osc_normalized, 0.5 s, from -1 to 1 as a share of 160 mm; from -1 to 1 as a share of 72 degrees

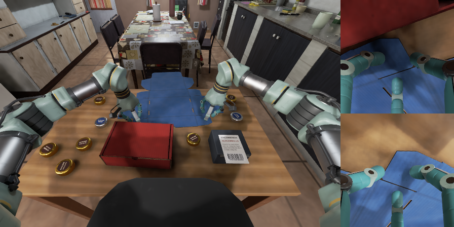R 590 -186 24, -2 16 -99, -8 98 16, 41, tips 0 -29 147, 25 14 147, -24 14 147. L 561 167 23, 1 -15 -99, -9 98 -15, 41, tips 0 29 147, 25 -14 147, -25 -14 147. Base. Head 0 45. Camera 108 0 517, 70 0 -71, 0 -100 0

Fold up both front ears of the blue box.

[0.001, -0.001, -0.009, 0.000, 0.000, 0.000, 0.42, 0.000, 0.000, 0.000, 0.000, 0.000, 0.000, 0.000, 0.000, 0.000, -0.004, 0.001, -0.008, 0.000, 0.000, 0.000, 0.42, 0.000, 0.000, 0.000, 0.000, 0.000, 0.000, 0.000, 0.000, 0.000, 0.000, 0.000, 0.000, 0.000, 0.000]
